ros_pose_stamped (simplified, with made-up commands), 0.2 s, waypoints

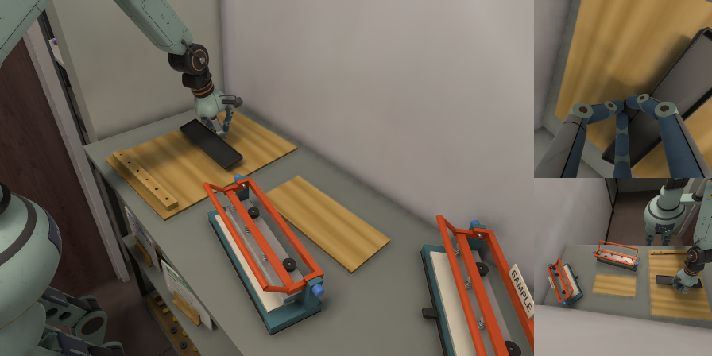R 586 62 52, 34 0 -94, -94 1 -34, 10, tips 0 -8 143, 14 6 146, -14 6 146. Base. Camera 97 -720 614, 50 59 -63, 77 -63 3
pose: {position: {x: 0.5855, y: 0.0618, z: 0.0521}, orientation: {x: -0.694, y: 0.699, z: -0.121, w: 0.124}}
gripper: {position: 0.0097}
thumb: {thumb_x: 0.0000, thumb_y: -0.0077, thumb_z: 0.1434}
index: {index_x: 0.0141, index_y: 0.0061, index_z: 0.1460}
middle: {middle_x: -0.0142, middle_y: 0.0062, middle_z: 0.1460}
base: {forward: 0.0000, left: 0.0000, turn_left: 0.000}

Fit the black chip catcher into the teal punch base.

pose: {position: {x: 0.5834, y: 0.0565, z: 0.0530}, orientation: {x: -0.666, y: 0.726, z: -0.122, w: 0.119}}
gripper: {position: 0.0000}
thumb: {thumb_x: 0.0000, thumb_y: -0.0039, thumb_z: 0.1415}
index: {index_x: -0.0018, index_y: 0.0004, index_z: 0.1377}
middle: {middle_x: 0.0019, middle_y: 0.0001, middle_z: 0.1377}
base: {forward: 0.0000, left: -0.0001, turn_left: 0.000}
